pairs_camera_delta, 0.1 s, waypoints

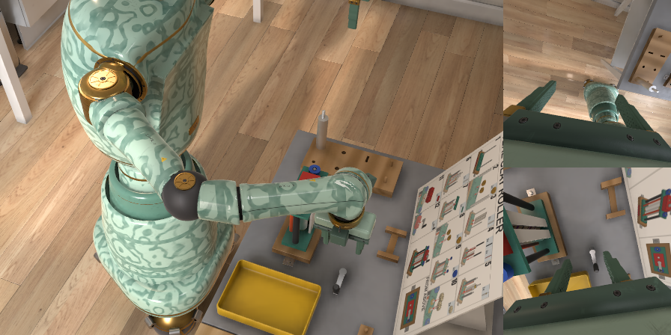R 189 156 1408, 8 53 84, 92 28 -26, 58. L 264 -387 1672, 2 66 75, -37 70 -61, 110. Base. Camera 1280, -2 -66 -75

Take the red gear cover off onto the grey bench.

R: position x=-15 y=-49 z=-20 rotation rx=-0.5 ry=-0.4 rz=+0.3 grip=+8 | L: position x=+0 y=+0 z=+0 rotation rx=+0.2 ry=-0.1 rz=+0.0 | base forward=+0 left=+0 turn_left=+0.0
